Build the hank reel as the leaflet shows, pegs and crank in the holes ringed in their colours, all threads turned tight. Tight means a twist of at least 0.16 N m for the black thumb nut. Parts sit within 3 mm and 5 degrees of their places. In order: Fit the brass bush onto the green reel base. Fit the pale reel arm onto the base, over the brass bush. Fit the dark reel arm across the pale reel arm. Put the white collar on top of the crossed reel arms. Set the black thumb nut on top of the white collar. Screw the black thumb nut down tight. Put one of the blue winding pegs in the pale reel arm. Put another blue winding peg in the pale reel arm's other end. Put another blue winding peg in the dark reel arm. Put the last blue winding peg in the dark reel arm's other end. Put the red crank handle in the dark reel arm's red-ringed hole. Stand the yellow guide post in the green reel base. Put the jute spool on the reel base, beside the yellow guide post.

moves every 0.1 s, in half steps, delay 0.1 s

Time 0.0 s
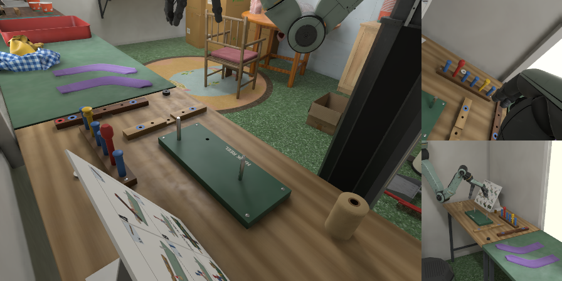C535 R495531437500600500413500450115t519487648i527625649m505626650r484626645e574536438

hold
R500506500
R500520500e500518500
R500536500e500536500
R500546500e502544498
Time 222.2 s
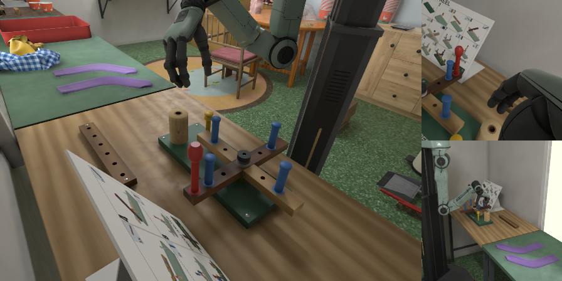C535 R495559404524595481441499419085t520504649i531607650m509608650r487548580e563556460

hold
hold
hold
hold
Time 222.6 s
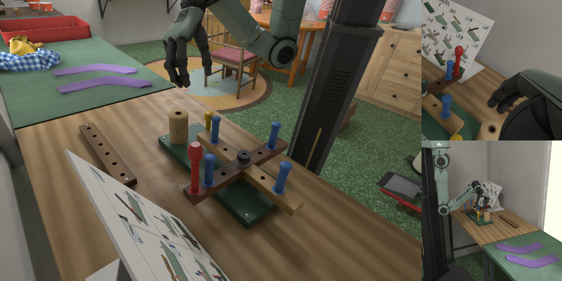C535 R495559404524595481441499419085t520504649i531607650m509608650r487548580e563556460

done
